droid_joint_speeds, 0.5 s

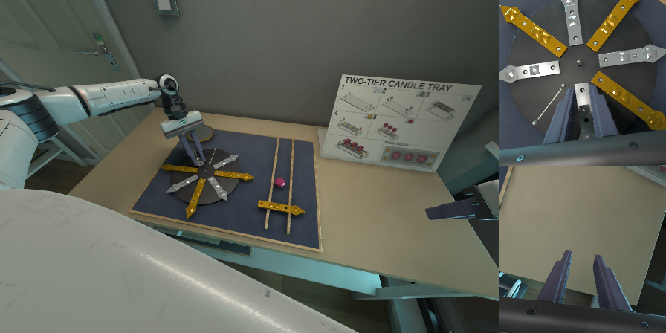R joints 87 68 -75 126 -101 93 34, 437 -291 177, 32 -4 -95, 36 -92 16, 35. L joints 79 62 -91 75 -70 86 -110, 448 370 40, -20 -34 -92, -86 51 0, 21. Torso joints 304. Base. Head 23 50. Camera 140 30 508, 58 25 -77, 39 -92 0

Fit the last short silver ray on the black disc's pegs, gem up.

[0.00, 0.00, 0.00, 0.00, 0.00, 0.00, 0.00, 0.73, -0.03, 0.00, 0.00, -0.01, 0.00, -0.03, -0.02, 0.93, 0.000, 0.000, 0.000, 0.000, 0.00, 0.00]
